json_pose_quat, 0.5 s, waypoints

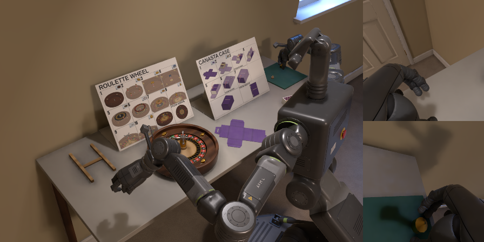R 456 -792 805, 0 0 -100, 62 -78 0, 41, tips 15 19 124, 23 75 125, 6 74 125, -10 40 67, -21 39 60. L 439 540 928, 37 -14 -92, -36 -93 0, 44, tips 15 -17 124, 24 -76 125, 6 -76 125, -10 -40 66, -21 -38 59. Base. Camera -211 1104 1824, 48 -64 -60, -80 -60 1
{"right": {"position": [0.456, -0.792, 0.805], "rotation": [0.001, -0.944, -0.330, 0.001], "gripper": 0.041, "thumb": [0.015, 0.019, 0.124], "index": [0.023, 0.075, 0.125], "middle": [0.006, 0.074, 0.125], "ring": [-0.010, 0.040, 0.067], "little": [-0.021, 0.039, 0.060]}, "left": {"position": [0.439, 0.540, 0.928], "rotation": [0.036, 0.962, -0.180, 0.202], "gripper": 0.044, "thumb": [0.015, -0.017, 0.124], "index": [0.024, -0.076, 0.125], "middle": [0.006, -0.076, 0.125], "ring": [-0.010, -0.040, 0.066], "little": [-0.021, -0.038, 0.059]}, "base": [0.000, 0.000, 0.000]}

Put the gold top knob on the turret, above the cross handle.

{"right": {"position": [0.456, -0.793, 0.805], "rotation": [0.003, -0.942, -0.335, -0.003], "gripper": 0.030, "thumb": [0.015, 0.025, 0.124], "index": [0.023, 0.068, 0.125], "middle": [0.006, 0.069, 0.125], "ring": [-0.010, 0.040, 0.066]}, "left": {"position": [0.438, 0.541, 0.928], "thumb": [0.016, -0.017, 0.124], "index": [0.024, -0.077, 0.125], "middle": [0.006, -0.077, 0.125], "ring": [-0.010, -0.040, 0.065], "little": [-0.021, -0.039, 0.059]}}
